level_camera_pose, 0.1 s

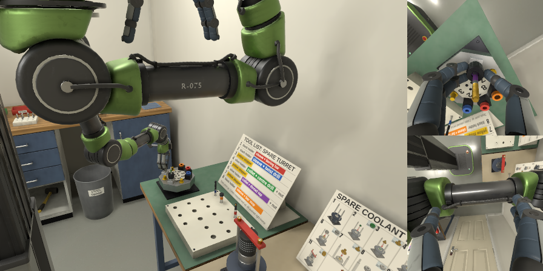R -52 23 497, 0 100 0, 90 0 44, 126, tips 0 -75 146, 12 74 147, -12 74 147. L -203 720 1283, 1 100 0, 25 0 97, 26, tips 0 23 145, 12 -21 147, -12 -18 147. Base. Camera 1639, 0 39 92, 100 0 0
R487506374500600500590500544126t500500500i500500500m500500500 L449680571501600500525500597026t500500500i500500500m500500500 B500500500

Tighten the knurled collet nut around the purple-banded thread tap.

L449680570500600499485501599030t500503500i500497500m500497500
